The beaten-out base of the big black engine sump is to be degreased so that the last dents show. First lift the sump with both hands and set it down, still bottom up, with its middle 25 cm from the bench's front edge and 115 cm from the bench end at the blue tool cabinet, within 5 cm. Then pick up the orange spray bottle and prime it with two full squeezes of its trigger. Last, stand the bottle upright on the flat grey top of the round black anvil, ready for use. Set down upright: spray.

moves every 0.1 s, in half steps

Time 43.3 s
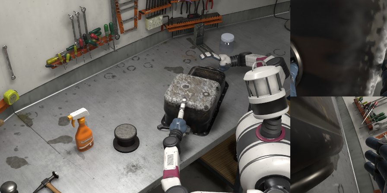C540 R573845723401511490486407533084t500448645i523550647m500550647r477550647e651806659 L539838618528505596501400505126t500580643i523423645m500434649r477425646e525826483

Lt500503498i500498498m500497499r500498499
Lt500506496i500493496m500489495r500493496
Lt500507496i500492495m500483492r500492495
R500500500 Lt500504498i500494497
Lt500501499i500498499m500492496r500497498
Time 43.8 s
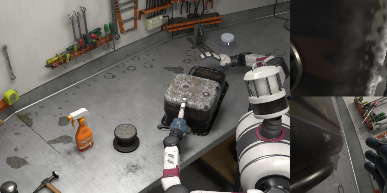C540 R573845723401511490486407533084t500448645i523550647m500550647r477550647e651806659 L539838618528506596502400506126t500586639i523417641m500422644r477417642e525825484

hold
Lt500499500i500501500r500501500
hold
L500500500
hold
R503500504500502500500 L499500497
R507498508500506500500 L497498489
R515496519500514500500 L493496480
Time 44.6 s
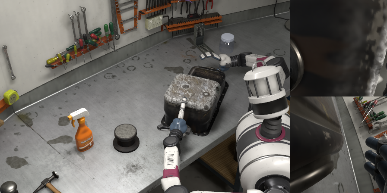C540 R573845723401511491487407534084t500448645i523550647m500550647r477550647e651806659 L539838618528506596502400506126t500585639i523416641m500417641r477417641e524825483

R525496529500522500500 L488496468
R528490533500528500500 L484492457
R526474532500534500500e547478476 L481484447
R519450519500536500500e560462464 L479474446
R510424503500536500500e568450455 L482466449
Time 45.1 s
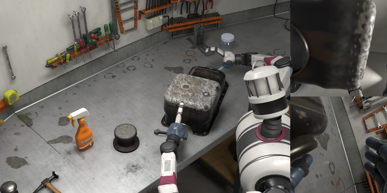C540 R579840731402511517496407536085t500448645i523550647m500550647r477550647e662802653 L534835606528506596502400506126t500585639i523416641m500417641r477417641e521822471

R502408492500532500500 L487466461
R497402485500528500500 L491470475
R495418484502522501500 L494480485
R495444488502516501500
R497468494 L500496500
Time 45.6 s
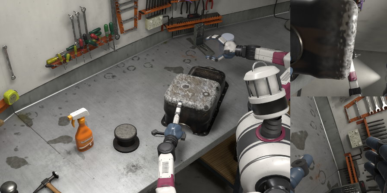C540 R579820729408511538504407536085t500448645i523550647m500550647r477550647e674791642 L532829600528506596502400506126t500585639i523416641m500417641r477417641e520817465

R498486499500504500500
hold
R500500500
hold
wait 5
E509499
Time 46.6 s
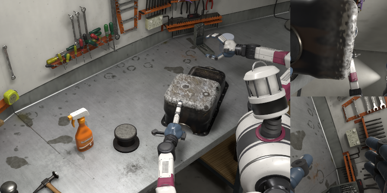C540 R579817729409511541505407536085t500448645i523550647m500550647r477550647e675790641 L532828600528506596502400506126t500585639i523416641m500417641r477417641e520816465

E532497
E562493
E585491
E590490
E571492
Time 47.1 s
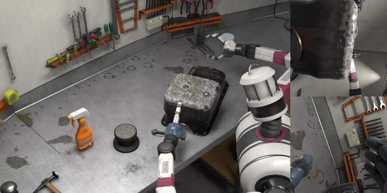C540 R579817729409511541505407536085t500448645i523550647m500550647r477550647e675790642 L532828600528506596502400506126t500585639i523416641m500417641r477417641e520816465

hold
hold
hold
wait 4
Li500499500r500499500
Lt500497502i500495498m500502501r500495498
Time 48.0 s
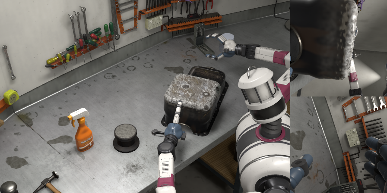C540 R579817729409511541505407536085t500448645i523550647m500550647r477550647e675790642 L532828600528506596502400506126t500585639i523416641m500417641r477416640e520816465

Lt500494504i500489495m500505503r500488494
Lt500492505i500486491m500508504r500485491
Lt500492504i500490493m500507504r500489493
Lt500495503i500492493r500493494
Lt500497502r500496496
